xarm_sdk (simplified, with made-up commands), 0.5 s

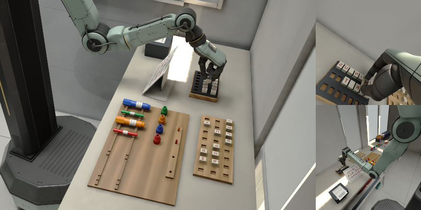R 675 161 85, 4 0 -100, 99 11 4, 6, tips 20 39 148, 21 72 150, 8 54 76, -13 52 68. Base. Camera 767 -869 805, -20 72 -67, 93 36 11
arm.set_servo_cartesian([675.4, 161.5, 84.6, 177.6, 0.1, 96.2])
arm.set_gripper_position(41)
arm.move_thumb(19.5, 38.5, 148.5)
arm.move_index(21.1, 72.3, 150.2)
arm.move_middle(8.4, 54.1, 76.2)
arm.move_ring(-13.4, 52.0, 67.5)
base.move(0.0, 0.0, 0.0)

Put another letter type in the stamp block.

arm.set_servo_cartesian([658.1, 228.2, 76.1, 177.0, -0.3, 96.2])
arm.set_gripper_position(0)
arm.move_thumb(21.3, 50.9, 145.2)
arm.move_index(23.0, 59.7, 146.4)
arm.move_middle(8.4, 53.3, 76.8)
arm.move_ring(-13.4, 52.1, 67.6)
